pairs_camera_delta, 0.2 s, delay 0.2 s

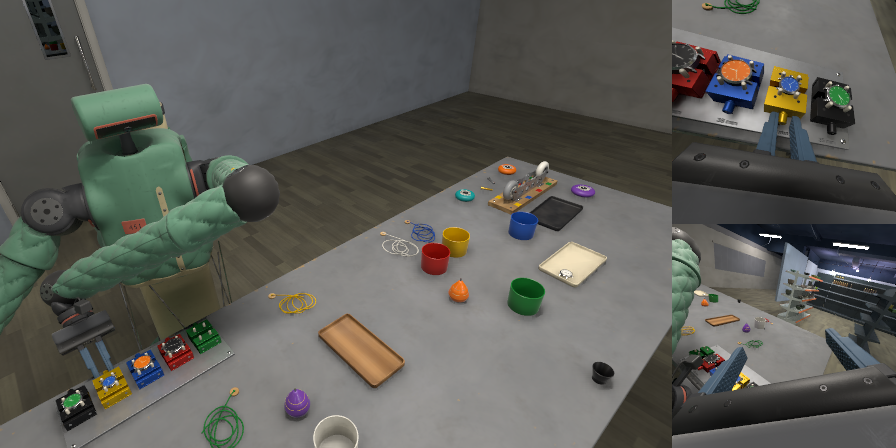R -659 151 684, 94 21 -25, -28 11 -95, 110. L -515 325 908, 51 85 -14, -76 37 -53, 17. Base. Camera 768, -4 -84 -54

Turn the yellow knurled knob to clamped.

R: position x=+0 y=+0 z=+0 | L: position x=-3 y=-7 z=-6 rotation rx=+0.1 ry=+0.1 rz=+0.1 grip=-1
